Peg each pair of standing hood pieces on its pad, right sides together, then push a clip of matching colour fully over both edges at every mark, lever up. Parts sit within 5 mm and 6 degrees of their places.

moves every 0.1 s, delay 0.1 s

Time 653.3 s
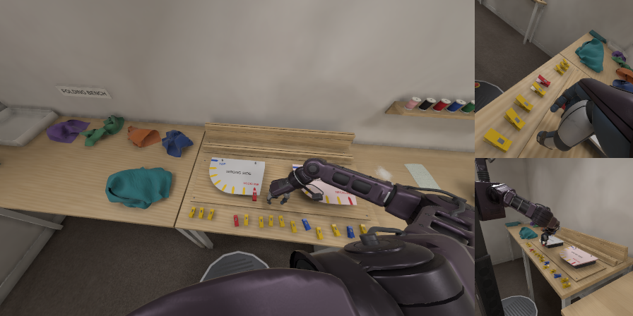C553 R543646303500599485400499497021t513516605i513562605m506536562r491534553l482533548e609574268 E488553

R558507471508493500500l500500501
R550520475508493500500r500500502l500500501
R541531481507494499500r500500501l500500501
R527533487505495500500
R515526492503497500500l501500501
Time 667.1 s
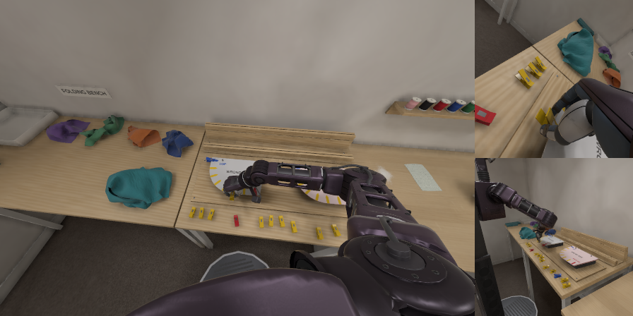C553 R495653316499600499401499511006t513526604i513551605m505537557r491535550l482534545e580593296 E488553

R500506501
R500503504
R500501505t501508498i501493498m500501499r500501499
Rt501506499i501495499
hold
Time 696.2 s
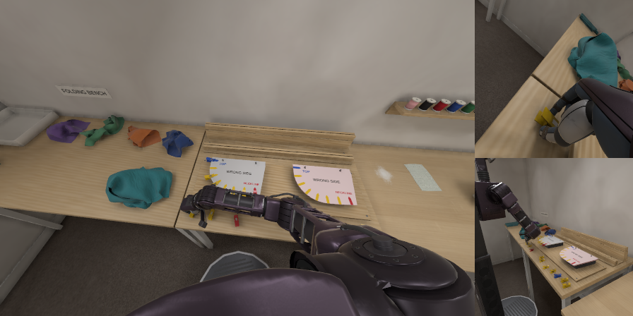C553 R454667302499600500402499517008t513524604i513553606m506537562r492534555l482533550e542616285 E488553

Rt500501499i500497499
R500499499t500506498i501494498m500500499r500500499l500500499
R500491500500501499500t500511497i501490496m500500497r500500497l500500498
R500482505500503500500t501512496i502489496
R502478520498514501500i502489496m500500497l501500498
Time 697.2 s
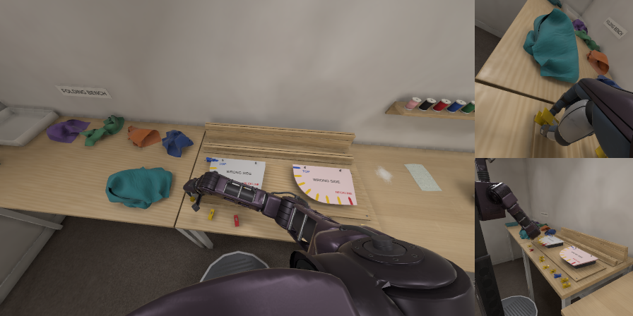C553 R455657321493599493421498562005t513526604i514550605m506537556r492534551l482534546e538617285 E488553

R501493548496541506500m500500498r500500498
R501493548497542506500
R504494545498541507500
R508495541499538507500t502512496m500501499r500501499l500501499e479494505
R514497530499529505500e494493509
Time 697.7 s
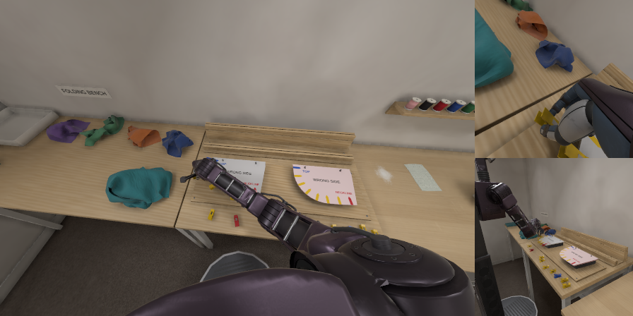C553 R456653344477597496478499598005t513526604i514550605m506537554r492534549l482534544e526616283 E488553

R516499518500519503500e503496507
R512501506500509501500
Rt501511497r499501499l500501499
R500500499
hold
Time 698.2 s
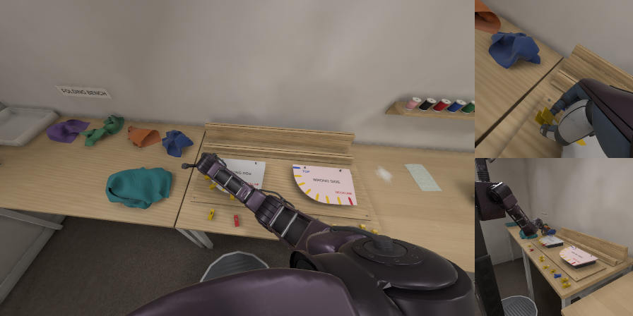C553 R461653350473596501501499600006t513526604i514551605m506538553r492535548l482535543e527615285 E488553

hold
R506499500
R512499500500501499500
R513499500
R508499499
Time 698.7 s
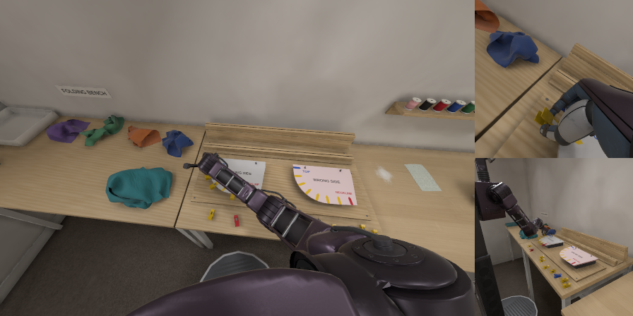C553 R464653351474597501502499600006t513526604i514551605m506538553r491535547l482536543e529616285 E488553

R504500499
R501502499
R500504500
R500506500
R503504499
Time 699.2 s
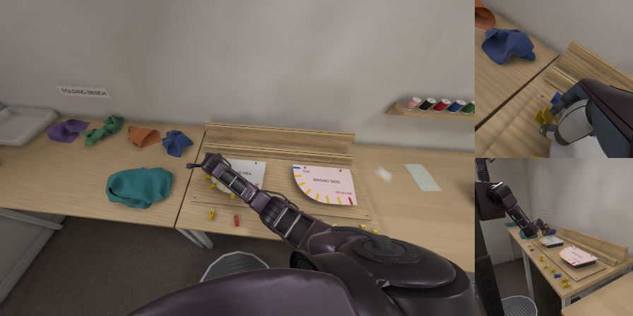C553 R465654351474597501502499600006t514526604i514551605m506538553r491535547l482536543e530616284 E488553

R505502499
R505500499
hold
hold
hold
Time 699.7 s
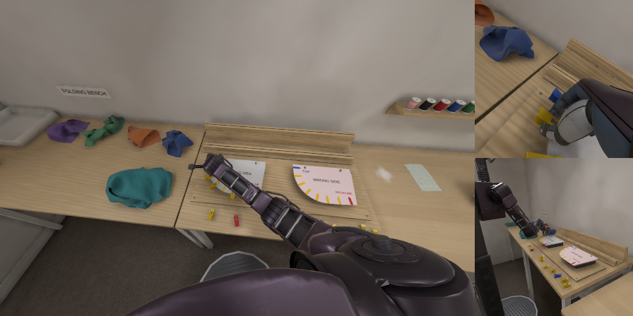C553 R467655351474597501502499600006t514526604i514551605m506538553r491535547l482536543e531617284 E488553

hold
hold
R499499500
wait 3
R499498499t501506498i501495498
Rt501500500i500499500
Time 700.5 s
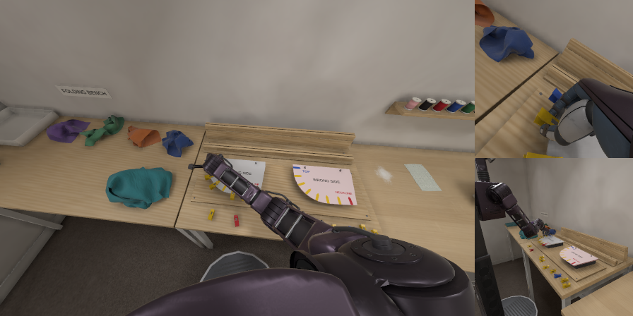C553 R467654351474597501502499600006t513526604i514551605m506538553r491535547l482536543e531617284 E488553

R500498499t500498500i500502500
R499497499t500496500i500504500
R498491499t500491500i500510500m500499502r500500501l500500501
R496484497500498499500t499493500i499509500m500499505r501498503l500498504
R497481486501492497500m500498506r500499505l500499503
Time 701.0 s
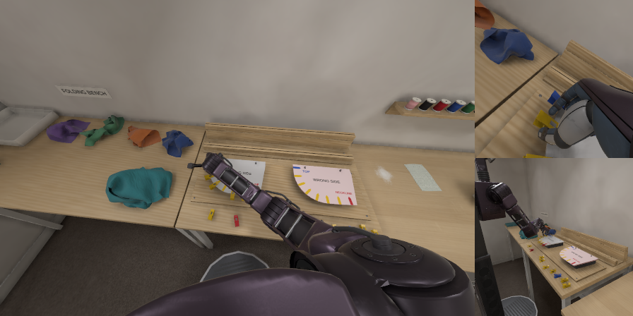C553 R466651351474597501501499600018t513518604i513560605m506537555r491535548l481535544e531616285 E488553

R499481472502484494500m499499506l501498504e519502501
R503487459503475491500m499500504r500500502l500500502e533499506
R505493453504468488500m500501503r500500502e537496507
R506498450504465487500l500500501e535496504
R506500449505464487500r500500502e530496502
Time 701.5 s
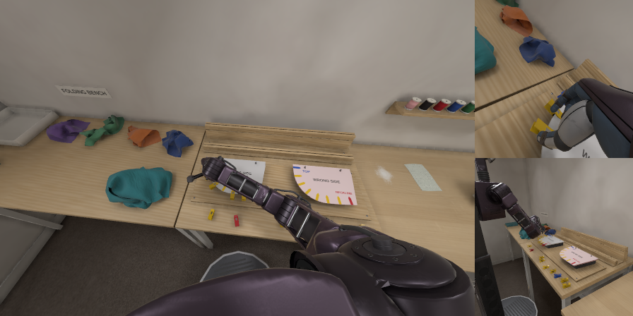C553 R468646333489599500461496592021t513516604i513562605m505537562r492534553l481534548e544616286 E488553

R506501448507464487500r500500502
R506502448508463488500l500500501
R506506449509463490500
R506513452510464491500r500500501
R505524459510467492500l501500501
